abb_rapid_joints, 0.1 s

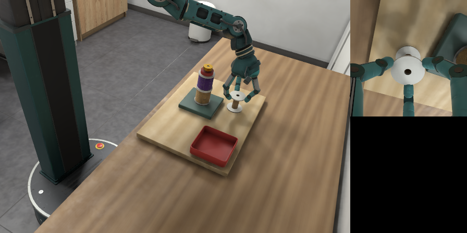R joints -34 47 27 -32 -46 -127, 577 290 885, 0 0 -100, -100 4 0, 53, tips 0 -37 153, 29 17 153, -29 17 152. Torso joints 791. Base. Camera 845 -594 1520, -38 65 -65, 82 57 9
MoveAbsJ [-34.4,47.2,27.4,-32.5,-45.5,-126.5], vmax, fine, tool0;
g_MoveTo 53.0;
Set_thumb [0.0,-37.0,152.6];
Set_index [29.5,17.0,152.6];
Set_middle [-29.0,16.7,152.3];
Set_torso [791.2];
Set_base [0.0,0.0,0.0];

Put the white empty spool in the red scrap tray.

MoveAbsJ [-34.4,47.2,27.5,-32.4,-45.6,-126.6], vmax, fine, tool0;
g_MoveTo 36.3;
Set_thumb [0.0,-28.2,149.9];
Set_index [13.5,8.6,146.6];
Set_middle [-14.0,8.3,146.8];
Set_base [-0.1,0.0,0.0];
